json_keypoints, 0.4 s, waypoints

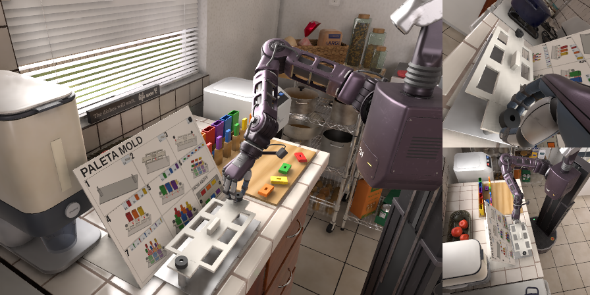R 436 -17 81, 1 0 -100, 71 70 1, 24, tips 12 19 105, 21 56 106, 5 56 106, -8 33 56, -18 33 50. Base. Camera 473 739 643, 2 -88 -48, -100 -4 3
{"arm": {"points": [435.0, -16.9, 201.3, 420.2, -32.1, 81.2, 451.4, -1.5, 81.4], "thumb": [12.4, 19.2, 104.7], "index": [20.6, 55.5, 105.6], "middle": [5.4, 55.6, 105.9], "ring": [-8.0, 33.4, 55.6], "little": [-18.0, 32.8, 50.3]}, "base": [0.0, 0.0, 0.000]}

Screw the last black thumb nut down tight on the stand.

{"arm": {"points": [435.9, -17.9, 200.3, 424.4, -23.3, 80.3, 447.6, -12.3, 80.3], "thumb": [14.4, 42.4, 98.0], "index": [18.4, 46.9, 102.7], "middle": [4.9, 46.4, 101.5], "ring": [-8.0, 33.9, 53.1], "little": [-18.0, 32.8, 48.3]}, "base": [0.1, 0.0, 0.000]}
